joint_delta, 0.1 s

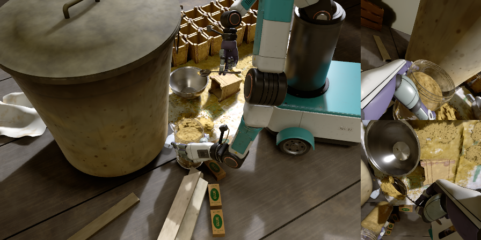R joints 24 42 -57 100 55 -38 127, 323 -40 192, 3 95 -30, -10 -29 -95, 0, tips 16 42 121, 23 55 121, 6 55 122, -8 29 64, -17 31 56. L joints 25 43 -70 52 58 54 74, 393 305 135, 44 -78 -44, -85 -52 6, 93, tips 11 11 120, 22 -113 114, 3 -106 122, -13 -105 119, -28 -97 101. Torso joints 5. Camera 181 1194 1204, 18 -66 -72, -98 -22 -4

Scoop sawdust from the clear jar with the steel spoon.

R500500500501499499501500t501511495i499493498m500496498r500500499l500500501 L498501501502501501499498t500496500i500499500m502508502r500500500l500500500
